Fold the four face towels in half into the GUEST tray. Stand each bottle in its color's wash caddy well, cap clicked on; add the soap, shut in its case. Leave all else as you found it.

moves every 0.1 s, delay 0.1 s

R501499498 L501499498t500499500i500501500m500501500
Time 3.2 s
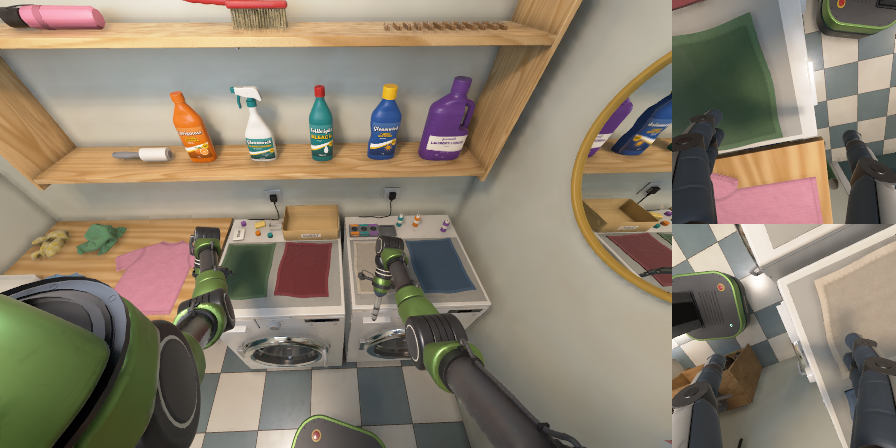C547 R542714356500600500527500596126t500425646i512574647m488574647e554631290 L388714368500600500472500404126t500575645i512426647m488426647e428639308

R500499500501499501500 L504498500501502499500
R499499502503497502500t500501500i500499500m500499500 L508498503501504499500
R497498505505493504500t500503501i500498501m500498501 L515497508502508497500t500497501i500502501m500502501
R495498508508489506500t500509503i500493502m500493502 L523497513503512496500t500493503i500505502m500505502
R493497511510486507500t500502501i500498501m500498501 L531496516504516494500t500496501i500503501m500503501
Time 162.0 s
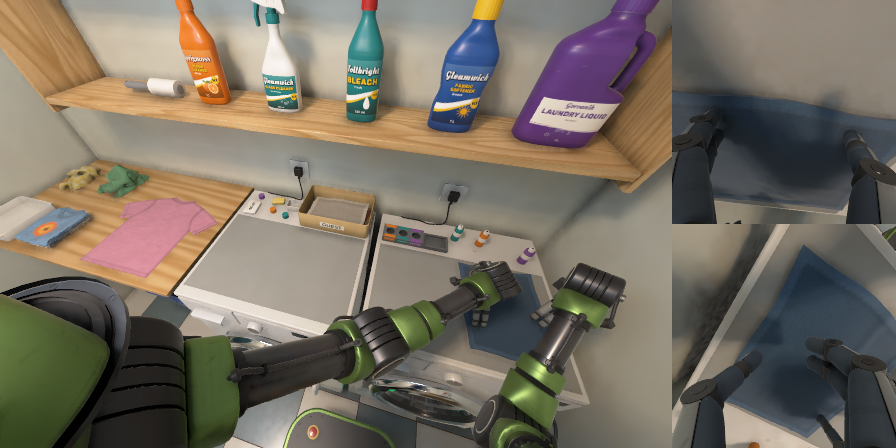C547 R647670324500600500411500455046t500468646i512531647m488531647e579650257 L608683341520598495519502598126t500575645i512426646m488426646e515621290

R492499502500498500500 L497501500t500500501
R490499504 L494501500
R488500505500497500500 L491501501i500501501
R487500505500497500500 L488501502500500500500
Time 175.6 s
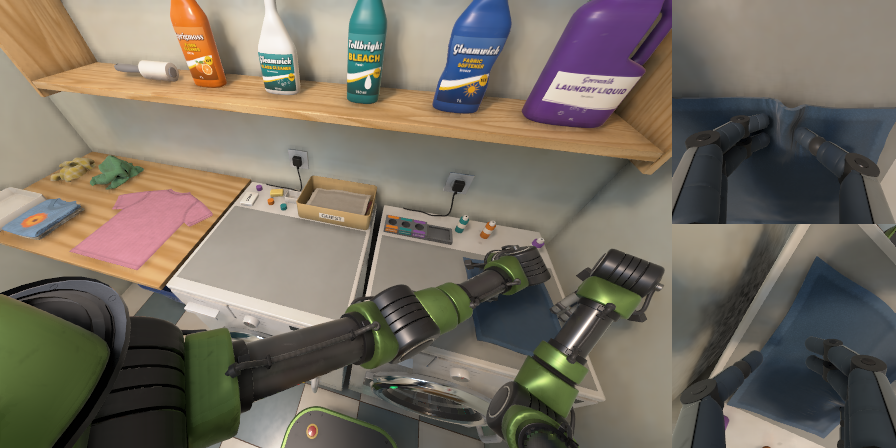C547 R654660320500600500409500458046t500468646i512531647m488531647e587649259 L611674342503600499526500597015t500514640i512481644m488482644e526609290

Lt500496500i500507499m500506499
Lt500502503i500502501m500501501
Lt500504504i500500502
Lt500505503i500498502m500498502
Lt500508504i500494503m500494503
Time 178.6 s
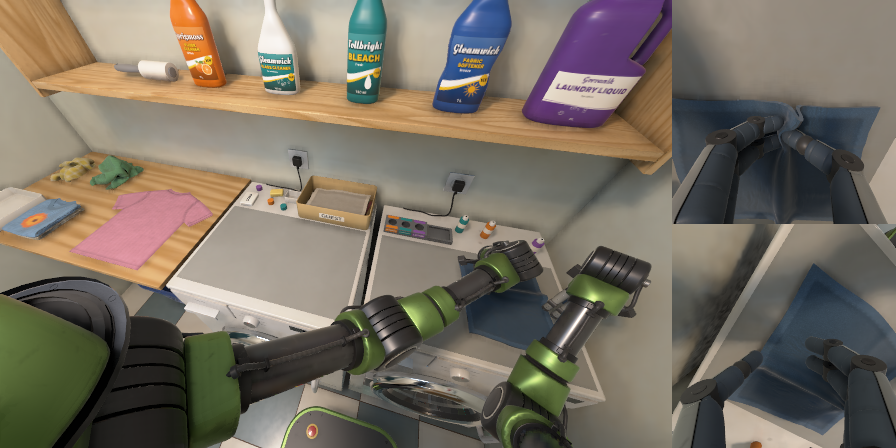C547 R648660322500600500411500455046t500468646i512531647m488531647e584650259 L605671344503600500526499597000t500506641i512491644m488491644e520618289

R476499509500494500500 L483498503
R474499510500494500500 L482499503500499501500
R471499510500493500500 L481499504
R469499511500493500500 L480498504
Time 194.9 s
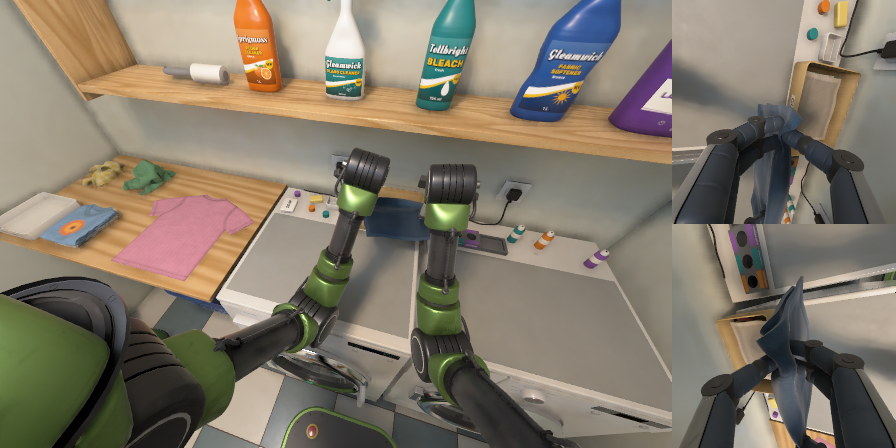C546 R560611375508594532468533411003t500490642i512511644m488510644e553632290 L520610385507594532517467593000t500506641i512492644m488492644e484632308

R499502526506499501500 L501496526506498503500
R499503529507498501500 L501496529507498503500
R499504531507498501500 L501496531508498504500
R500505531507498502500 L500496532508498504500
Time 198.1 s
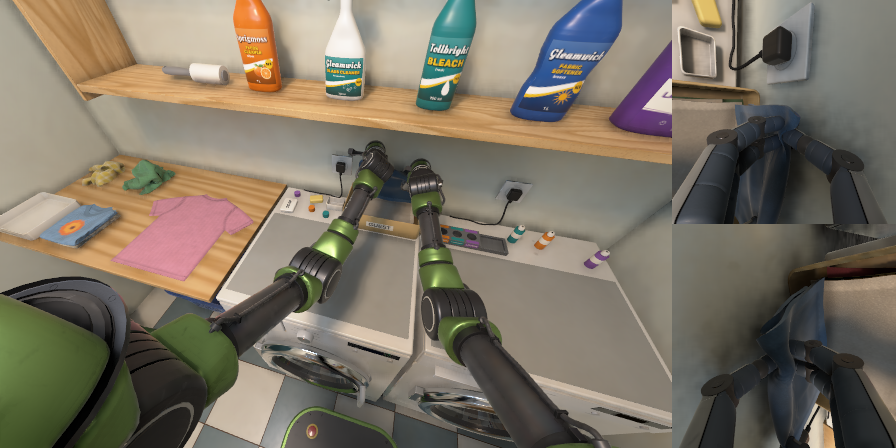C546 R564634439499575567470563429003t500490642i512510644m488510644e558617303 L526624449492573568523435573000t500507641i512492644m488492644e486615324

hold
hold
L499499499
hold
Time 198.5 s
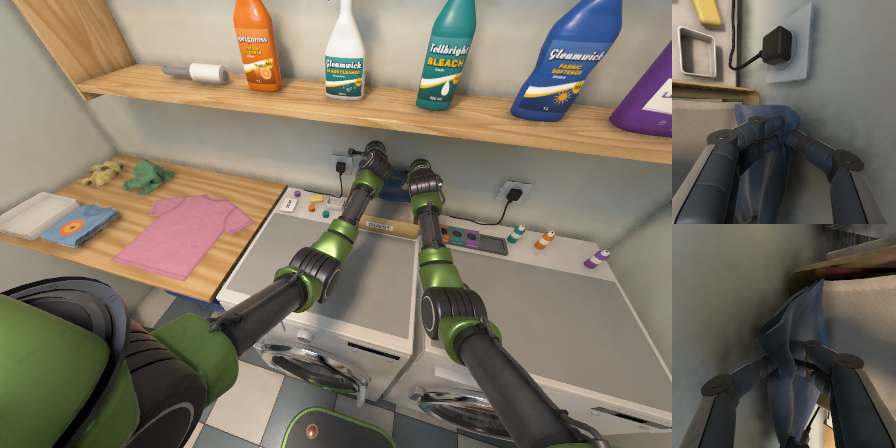C546 R564634439499575567470563429003t500490642i512510644m488510644e558617303 L526624449492573568523435573000t500507641i512492644m488492644e486615324

L498498499
hold
hold
hold
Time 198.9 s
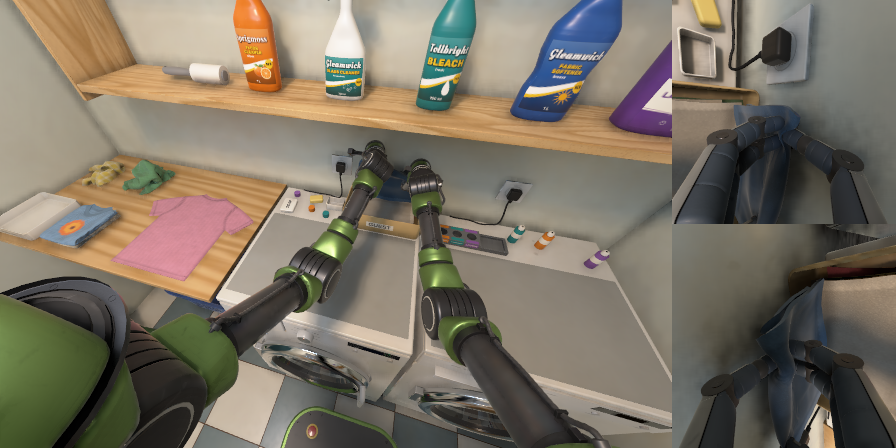C546 R564634439499575567470563429003t500490642i512510644m488510644e558617303 L525623449492573568523435573000t500507641i512492644m488492644e486615324

hold
R500500499 L500500499
R500501500 L500501500500500499500
R500502501 L500503501499500499500
R500503501499500499500 L500505501498500499500
R500505501 L500507501498500499500
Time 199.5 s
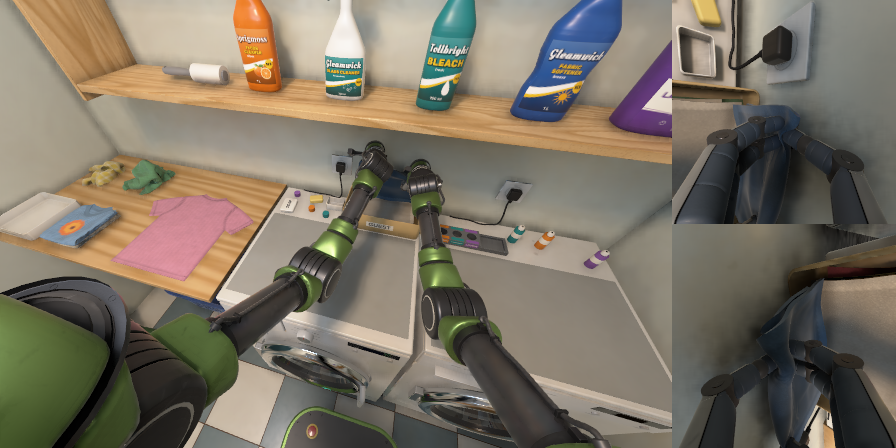C546 R564635440499575567470563429003t500490642i512510644m488510644e558617304 L525624450492574567522436573000t500507641i512492644m488492644e486614325

R500507501498500499500 L500508501497499499500
R500508500498499499500 L499509500496499499500
R500508498497499499500 L499510499495498499500
R500509496496499499500 L499511497495498499500
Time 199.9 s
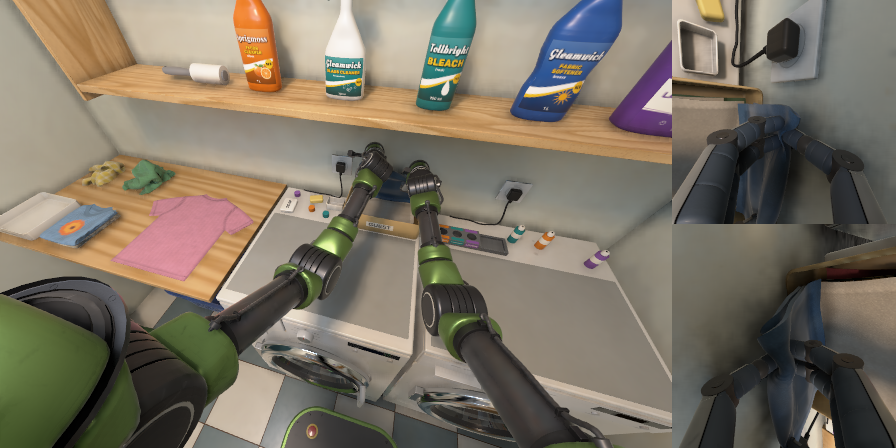C546 R564637440500576565471562427003t500490642i512510644m488510644e558615305 L526627450493576565521438576000t500507641i512492644m488492644e486613325

R499508495496499499500 L499511496495498499500
R498508495496498499500 L498510494495499499500
R498508494496498499500 L498510494495499499500
R498508493496498499500 L497511493494498499500
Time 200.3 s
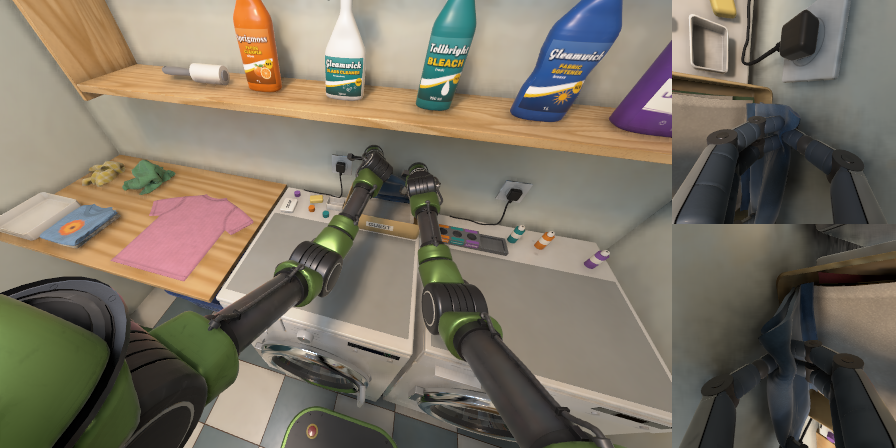C546 R564641439500579561473559424003t500490642i512510644m488510644e558615305 L525631449492580560519442580000t500507641i512492644m488492644e486612326

R499508493496499499500 L498511493493498499500
R498508493495498499500 L497511492492498499500
R498508492495498499500 L497510491491498498500
R498506491494498498500 L496510489490498498500
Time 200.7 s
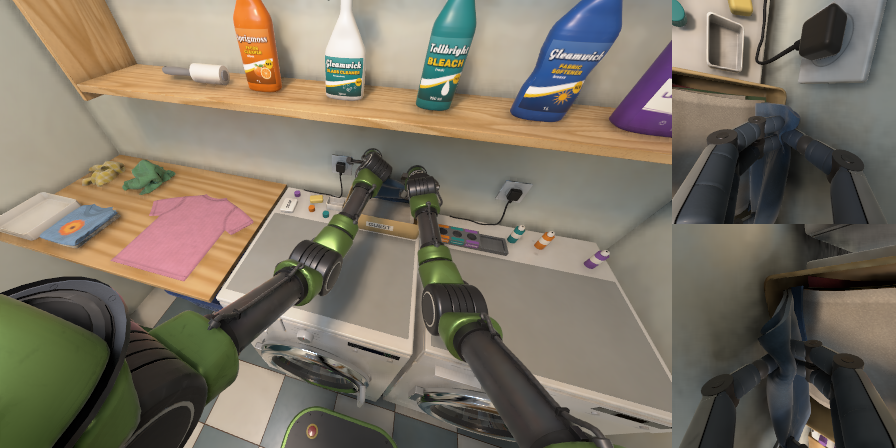C546 R563644437499582557475555420003t500490642i512510644m488510644e558615305 L525636447492585553516449584000t500506641i512492644m488492644e486611327

R498506490494498498500 L496510487489499498500
R497506490494498498500 L496510486489499498500
R497506489494498498500 L496510485489498498500
R497506489494498498500 L496510485489498498500
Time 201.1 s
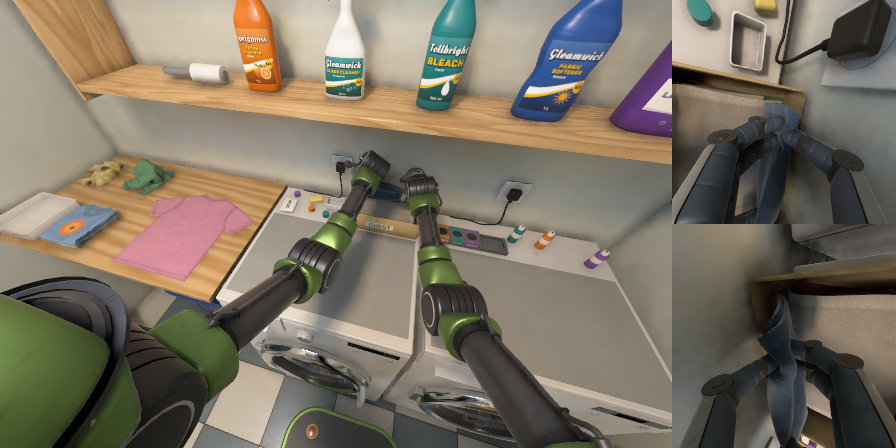C546 R563647434500586551478550416003t500490642i512510644m488510644e557616304 L524640443494591542513459590000t500506641i512492644m488492644e486610327

R497506489494498498500 L495510485489498498500
R497506489494498498500 L495510486489498498500
R497506490494498498500 L495510486490498498500m500520490
R497505490493499498500 L496509486490498498500
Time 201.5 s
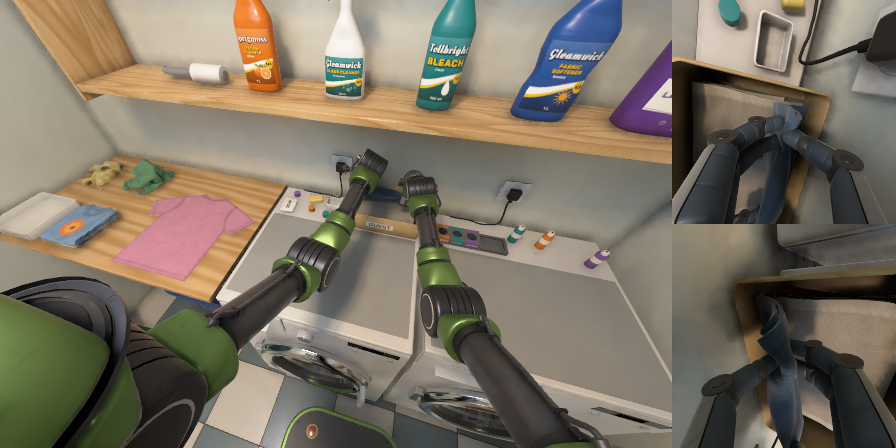C546 R562650431501590544481543412003t500490642i512510644m488510644e557616304 L522644438496596528510472596000t500506641i512492644m488492644e485610328

R497505490493499498500 L495509486490499499500
R498505489493499499500i500480490 L496509486489499499500i500519490
R498505489493499499500 L495509486489498498500
R498504490494499499500 L496508487490498498500
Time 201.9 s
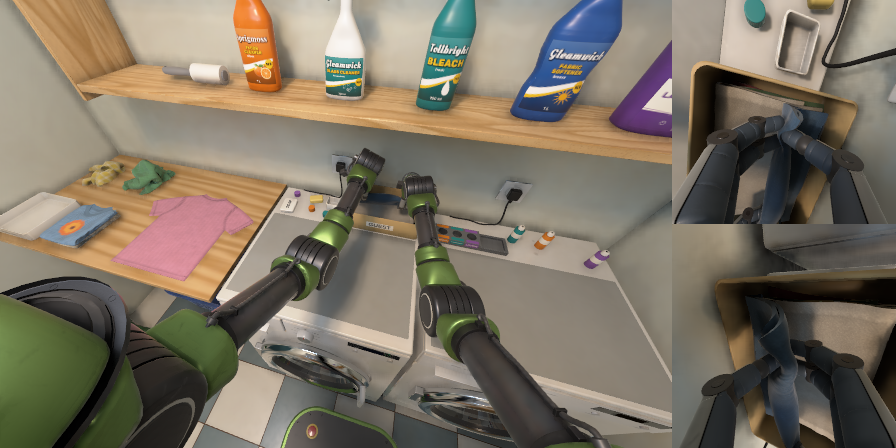C546 R561652427502593536483536408003t500491642i512510644m488510644e556616304 L521648433497599516508484598000t500506641i512492644m488492644e484609329

R498504491494499498500 L496507487490498498500
R498504491495499498500 L497506488491499499500
R498503492496499499500 L497505490493499499500
R499502494497500499500 L497504492494499499500
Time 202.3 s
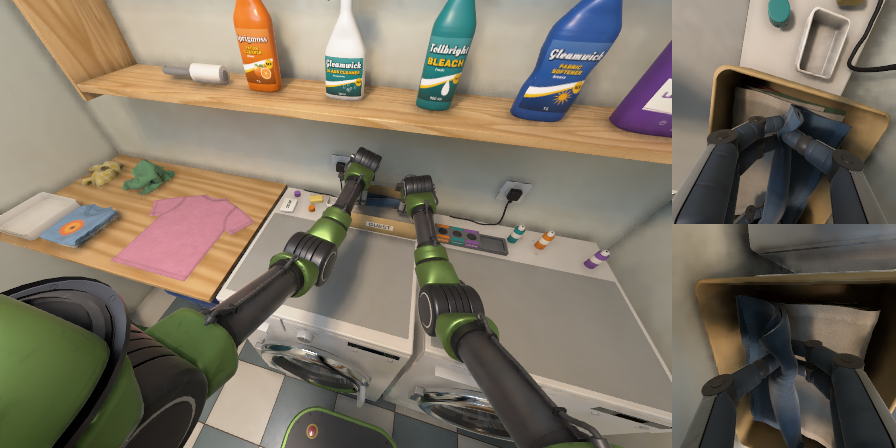C546 R560654424504595530485530406003t500491642i512511644m488510644e556616304 L520651429499600505506496600000t500506641i512492644m488492644e484608330

R499501495497500499500 L498503493
hold
L499500497499500500500
hold
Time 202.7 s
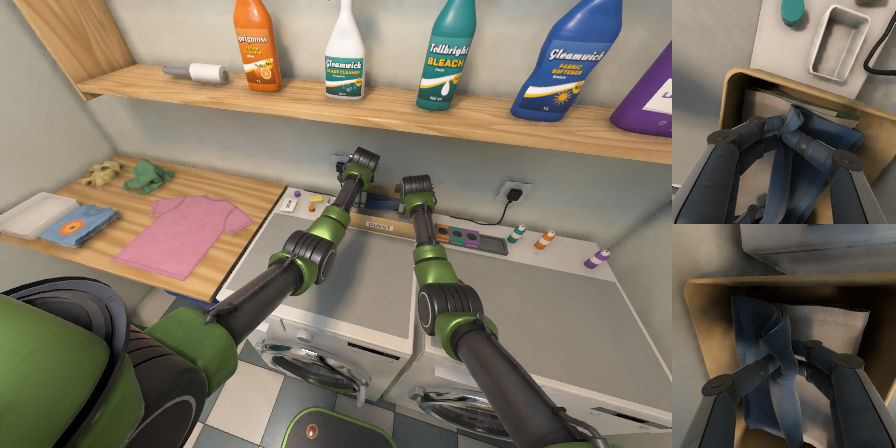C546 R560655423505596527485527405002t500491642i512511644m488510644e556615305 L519652427500600500505500600000t500506641i512492644m488492644e483608331

hold
hold
R500499498t500522488i500482492m500482492 Lt500481489i500517492m500518492
R500499497t500510496i500492497m500493497 Lt500493497i500506497m500507497
R499498496500500501500t500491502i500507501m500508501 L499499497t500511503i500491501m500492501
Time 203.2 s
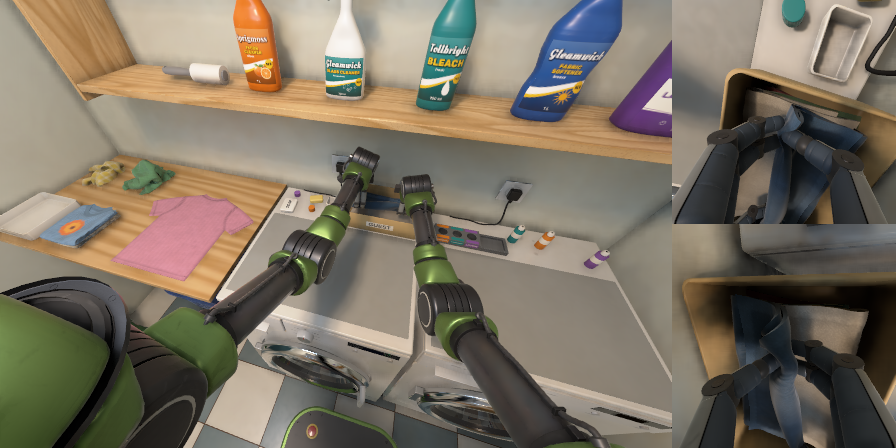C546 R560654423505596527485527405003t500491642i512511644m488510644e555615305 L519652427500600500505500600000t500506641i512492644m488491644e483607331

R499498495498500501500t500489503i500509502m500509502 L499499496t500513504i500490502m500491502
R499497493497501501500t500481503i500516502m500516502 L498498494t500522504i500483502m500482502
R498497492495501501500t500487503i500510502m500509502 L498498494t500511503i500491502m500491502
R497497491494501501500t500489501i500510501m500510501 L498498494t500511501i500490501m500489501
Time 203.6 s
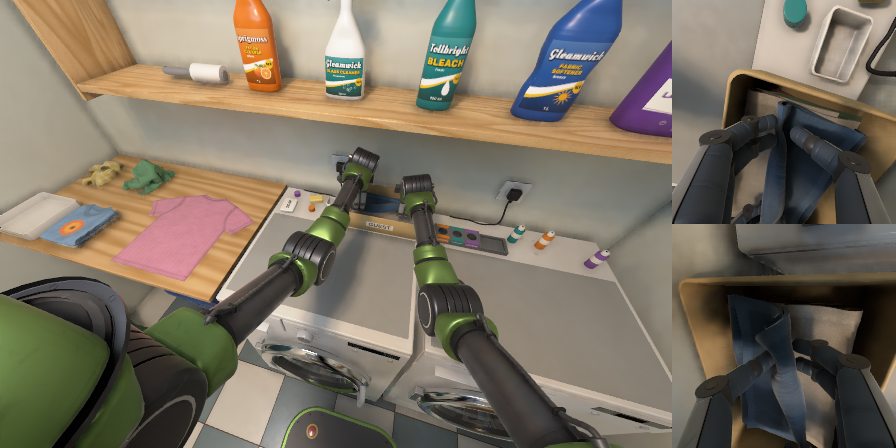C546 R560654422504597525485525405022t500480645i512519646m488519646e556615305 L519652427500600500505500600018t500518644i512483646m488483646e483608330

R497496491492500501500t500497500i500503500m500503500 L499498494t500504500i500495500m500496500
R497495490492500501500t500496499i500505499m500505499 L499497494t500505500i500494500m500494500
R497494489491501501500 L499496494
R497493488491501502500t500496500i500504500m500504500 L498495494t500504500i500496500m500496500
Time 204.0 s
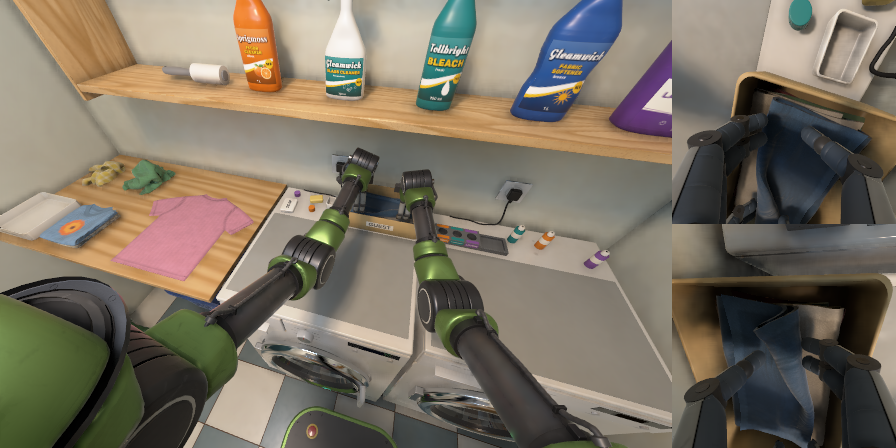C546 R559653419503598517484517403039t500471646i512527647m488527647e555613306 L519652425500600500505500600037t500528645i512473646m488474647e483610329

R497491487492501502500t500498500 L498494494
R497489487493501502500 L498493494t500502500
R496488486493501501500 L499491494
R496486486494501501500 L499490493
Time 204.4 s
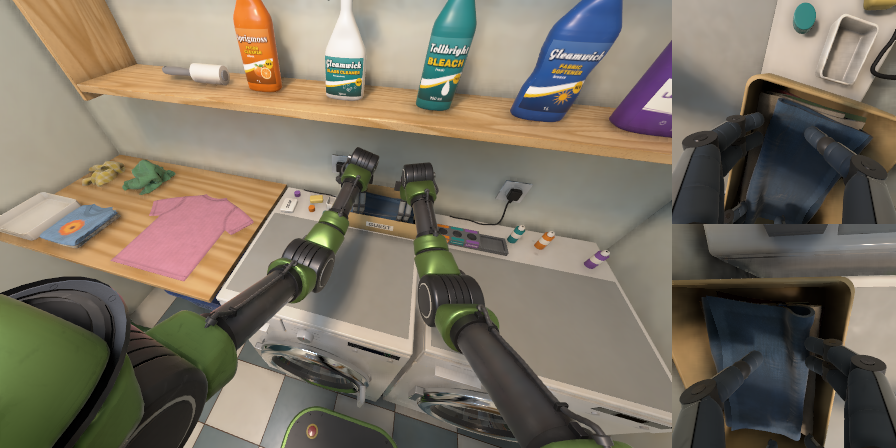C546 R558651415501600507482507402046t500468645i512531647m488531647e555611308 L518650423500600500505500600045t500532645i512470647m488470647e482612328

R496486486494500501500 L499488493
R496486486496500501500 L498487493
R496486486 L498485493
R497485487500501500500 L498484494501500500500
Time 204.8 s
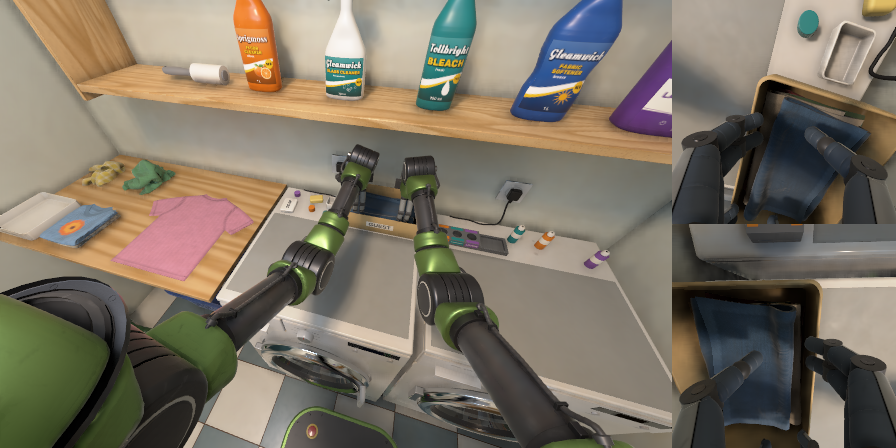C546 R557646410500600501482501402046t500468645i512531647m488531647e555610308 L518647422500600500505500600045t500532645i512470647m488470647e482613327

R498483490502501499500 L499482494502500500500
R499479493 L499479495503500500500
R499477496503501499500 L499478496503500500500
R500477499 L499477497503500500500
